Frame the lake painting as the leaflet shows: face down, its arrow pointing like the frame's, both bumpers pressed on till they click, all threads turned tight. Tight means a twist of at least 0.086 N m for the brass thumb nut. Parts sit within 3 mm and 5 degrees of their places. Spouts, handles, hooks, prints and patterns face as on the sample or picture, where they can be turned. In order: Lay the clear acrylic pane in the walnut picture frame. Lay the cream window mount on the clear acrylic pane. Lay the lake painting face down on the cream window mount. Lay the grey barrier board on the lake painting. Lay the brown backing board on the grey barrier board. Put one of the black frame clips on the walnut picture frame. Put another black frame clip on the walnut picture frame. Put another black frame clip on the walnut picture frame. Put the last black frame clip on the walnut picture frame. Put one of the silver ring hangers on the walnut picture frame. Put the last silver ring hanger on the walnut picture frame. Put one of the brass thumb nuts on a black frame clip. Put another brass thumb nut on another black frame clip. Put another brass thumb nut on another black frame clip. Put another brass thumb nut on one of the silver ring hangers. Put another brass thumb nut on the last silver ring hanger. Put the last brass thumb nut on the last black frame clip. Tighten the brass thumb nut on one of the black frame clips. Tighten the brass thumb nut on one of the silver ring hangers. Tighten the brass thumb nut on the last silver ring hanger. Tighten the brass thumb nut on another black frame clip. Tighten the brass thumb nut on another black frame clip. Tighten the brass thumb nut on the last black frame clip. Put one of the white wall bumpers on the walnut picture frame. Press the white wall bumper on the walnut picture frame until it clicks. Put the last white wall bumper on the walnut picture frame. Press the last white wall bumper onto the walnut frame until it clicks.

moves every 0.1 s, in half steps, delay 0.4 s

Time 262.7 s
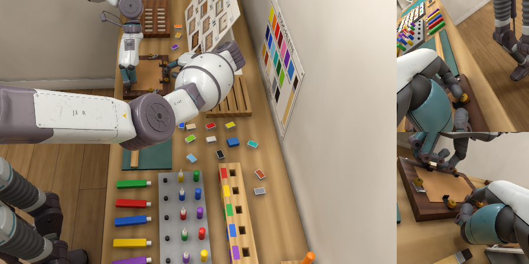C549 R496741516483598513425478563000t544596617i540636650m507550580e474670403 L445739513500600498494502600010t524462633i526418636m509446592e357627569

L506506464i501508497
L513504468i501503499
Ri496469507 L515504486i500499500
L518502498
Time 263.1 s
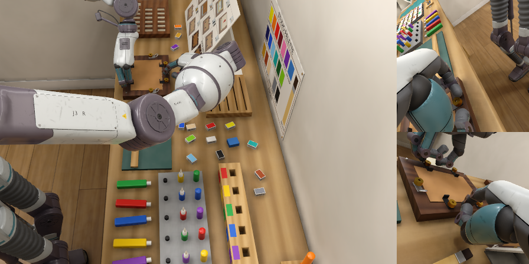C549 R496742516483598513425478563000t544596617i540636649m507550580e474670403 L441739513500600499494501600010t524462633i525418637m509446592e355626569

L519502500t498498499
L522504501
L520504502t497496498
L508504509i500499500
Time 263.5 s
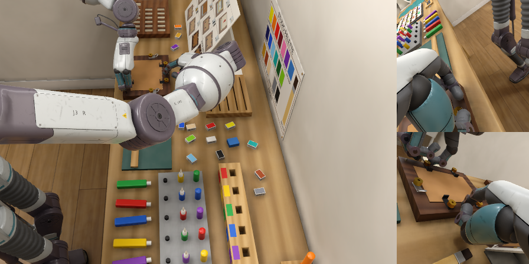C549 R496742516483598513425478563000t544596617i540636650m507550580e474670403 L443740508500600499494501600010t526465634i527422635m509446592e358627569

L494504518t499496498
L492502517t500497499
Lt501500500
L502504503t501501501
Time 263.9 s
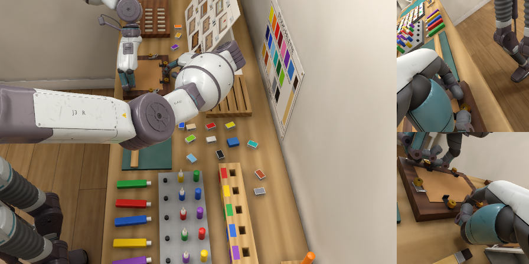C549 R496742516483598513425478563000t544596617i540636650m507550580e474670403 L446740508500600499494501600010t524464634i526421635m509446592e359628569

hold
hold
hold
L504504502498476501500
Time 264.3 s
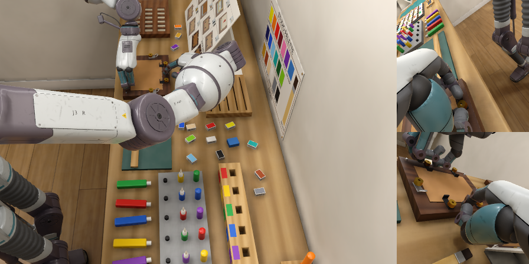C549 R496741516483598513425478563000t544596617i540636650m507550580e474670403 L444740510500600499494501600008t523461632i526421635m509446592e358627569

L504504502498452501500t500496499i500504499m500500499
L500504504500434500500t500499500i500501500m500500501
L501502506499424498500t500497499i500503499m499500500e445470503
L501504506499432498500t501493497i501506497m500500497
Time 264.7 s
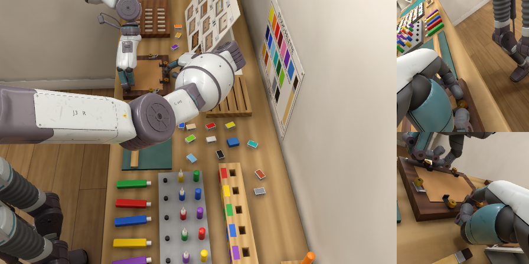C549 R496742516483598513425478563000t544596617i540636650m507550580e474670403 L444740510500600499492501600009t524462633i526421635m509446592e356627569

Ri497468506 L503504505499448498500t500499501i500502501m500500501
L501506502499472498500t500498501i500503501m500500501
Lt500501501i500500501
L501504502500498500500t501494497i501506497m500500497
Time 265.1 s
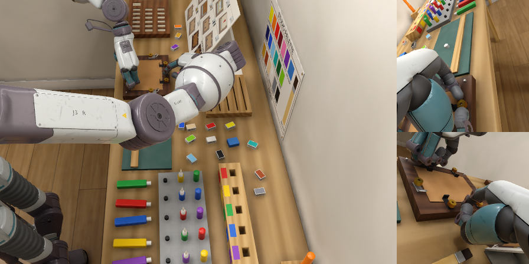C549 R496741516483598513425478563000t544596617i540636650m507550580e473669404 L444740511500600499445501583005t524460633i526423635m508446593e346622570

Lt502489494i502510494m500501496
Ri496469506 L503504501i502511494
L503504501500504500500t502487495i502512495m500500496
Ri496470506 L503504501500520500500m500500496
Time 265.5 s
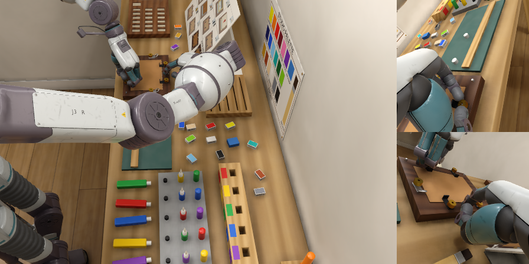C549 R496741516483598514425478563000t544596617i540635650m507550580e473669404 L444740511501600499431502572002t524458633i527426635m508446593e344621570

L503506501500538500500m500500496
L504506500498548501500m500500496
L503506498499550503500m500500496
L503506498501550502500
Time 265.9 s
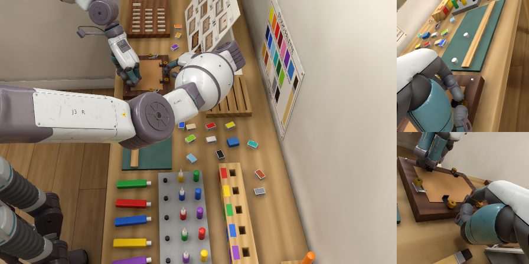C549 R496741516483598514425478563000t544596617i540635650m507550580e473669404 L444740511501600499433502574000t524457632i527427634m508446588e345622570

L503506498500550500500m500500497
L502506499498550501500
L502506499499550503500m500499498
L502506499501550502500e552510496
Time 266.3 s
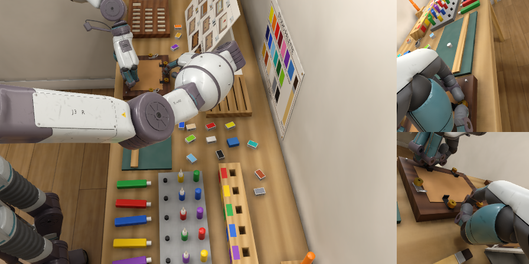C549 R496742516483598514425478563000t544596617i540636650m507550580e473669404 L444740511501600498462502593000t525456632i527427635m509446583e351625570

Ri497470507 L502506499501548502500m500498499
L502506499501548502500
L500506500501546502500
L501506502501530502500
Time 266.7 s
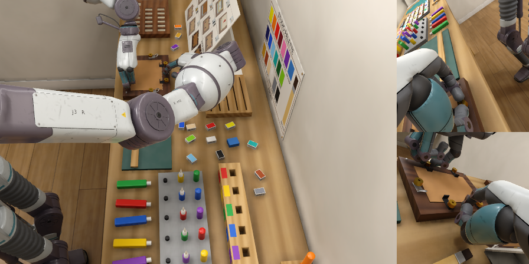C549 R496742516483598514425478563000t544596617i540636650m507550580e473669404 L444740510500600498498502600000t525456632i527427635m509446580e361628569

Ri497469507
hold
hold
L502502503
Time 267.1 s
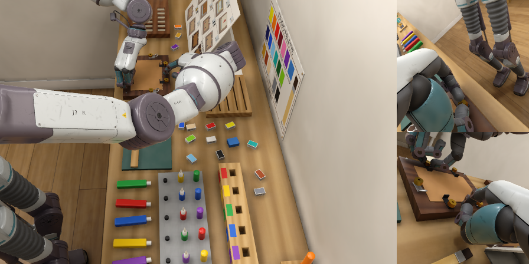C549 R496742516483598513425478563000t544596617i540637649m507550580e473669404 L444740510500600498531502595000t526456633i527427635m509444579e369630567

hold
Ri496468507
hold
hold
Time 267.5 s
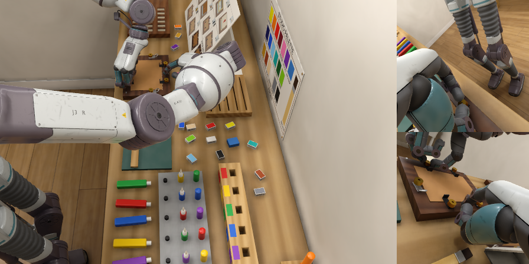C549 R496742516483598513425478563000t544596617i540637649m507550580e473669404 L444740510499600499533502595000t526456633i527427635m509444579e369630567

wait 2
Lt498488494i502512493m500500499
Lt499491495i502509495
Ri496467506 Lt500498499i501503499m501500500
Lt500501500i500499500m500500501
hold
Lt500501500
Lt500502500i499499500
L504504502t500504500i499497500
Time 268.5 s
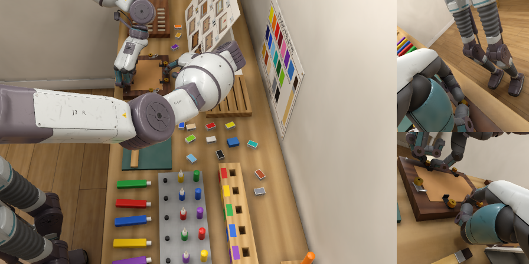C549 R496742516483598513425478563000t544596617i540636649m507550580e473669404 L444740510499600499533502595000t526456633i527427635m509444579e369630567

Ri497469506
hold
Lt499501500i500499500m500501506
Ri496469507 L504504502500496500500m500502509
L501506502500482500500m500502509
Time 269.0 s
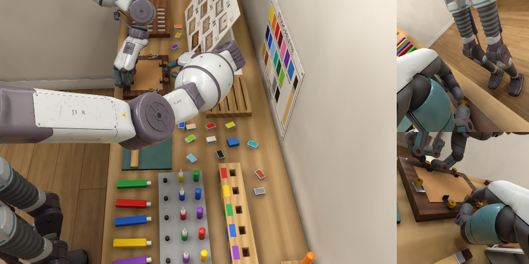C549 R496741516483598513425478563000t544596617i540635650m507550580e473669404 L444740510499600499533502594005t526459633i526424635m509444579e369630567

L499506503498464501500t499500501m500500507
Ri496469507 L500504504498442501500m500499505
L501504506499426498500t499500500
L501504506499420498500m500500502
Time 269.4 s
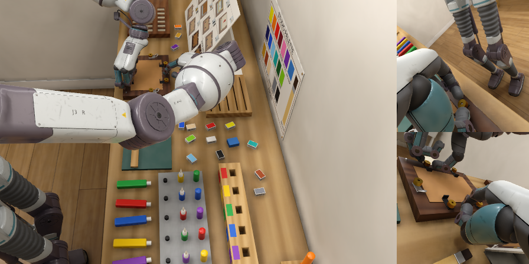C549 R496742516483598513425478563000t544596617i540636650m507550580e473669404 L445740510499600499530501595007t525461633i526422635m509446586e367629568

L500502504499420498500
Ri497468507 L500502504499426498500
L500504504499436498500
L502504503499454498500
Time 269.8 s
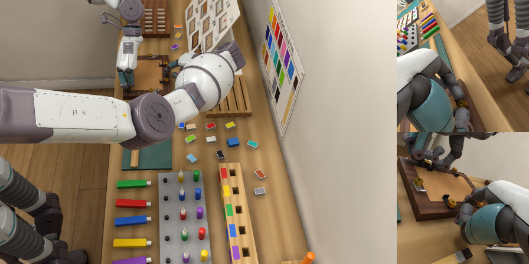C549 R496742516483598513425478563000t544596617i540637649m507550580e473669404 L444740511500600499484501599007t524461633i526422635m509445592e354626569

L501504502499472498500t500498500i500502500
L503504501499488498500t500495500i501505500
L504504502499496498500
Lt500500501i501505500
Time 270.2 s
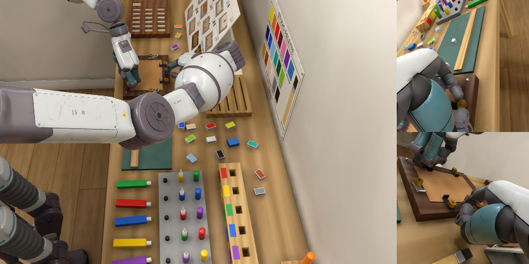C549 R496741516483598513425478563000t544596617i540636650m507550580e473669404 L444740511500600499438501578007t524461633i526422635m509446593e345622570

Lt500501499i500501499
Lt501495497i501506497m500500498
Lt501489494i501510494m500501496
Lt501490496i501509496
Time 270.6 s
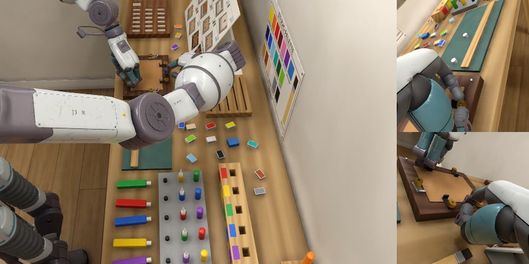C549 R496741516483598513425478563000t544596617i540636650m507550580e473669404 L444740511501600499431502572002t524458633i527426636m509446593e343622570

Ri496469506 L502504503500506500500t501494498i501505498m500500496
L502504503501522502500m500500496e517500501
L503504501501540502500m500500496
L504504500498548501500i501507497m500500496
L503504501498548501500m500500496
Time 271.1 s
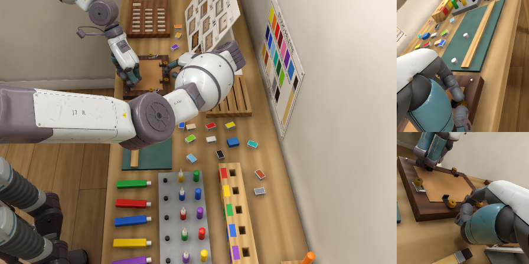C549 R496741516483598513425478563000t544596617i540636650m507550580e473669404 L444740511502600499432502574000t524457632i527428635m509446589e344622570

L504504500499548503500t500493497i501508496m500500496
L504504500499548503500t500491497i502509496m500500496
L504504500501548502500t499490496i502511495m500499497
L503506501501548502500t499488495i502512494
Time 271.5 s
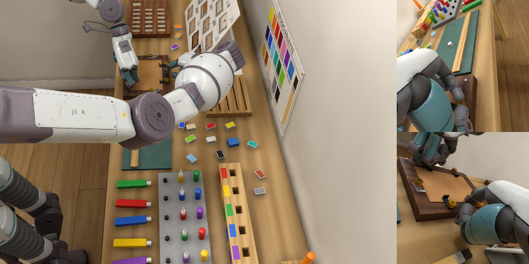C549 R496742516483598513425478563000t544596617i540636650m507550580e473669404 L444740511501600498459502591000t525457632i527427635m509446584e350624570

L506506501501550502500t499487494i502513493m500498499
L506506501501550502500t499486493i503514492e552510496
Ri497470507 L504506500501548502500m500499499
L503506501501544502500
